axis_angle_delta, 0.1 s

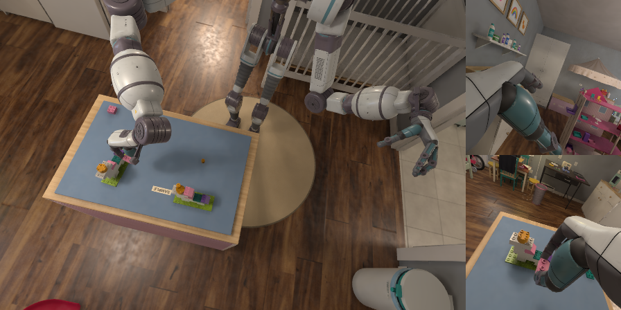R 862 -226 153, 18 -1 -98, 1 -100 1, 14, tips 22 34 153, 23 80 155, 9 55 79. L 470 638 322, 79 -43 -43, -60 -69 -41, 119, tips 21 13 152, 30 -130 154, 6 -130 154. Base. Camera 1041 195 1022, -40 -8 -91, -43 90 11

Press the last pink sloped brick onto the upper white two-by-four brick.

right position: 2.2 -4.2 1.7; rotation: -0.08 -0.15 0.98 4.4; gripper: 0.0; thumb: 0.1 1.2 -0.3; index: 0.2 -1.2 -0.3; middle: 0.0 0.0 0.0
left position: 0.0 0.0 0.0
base: 0.0 0.0 0.0
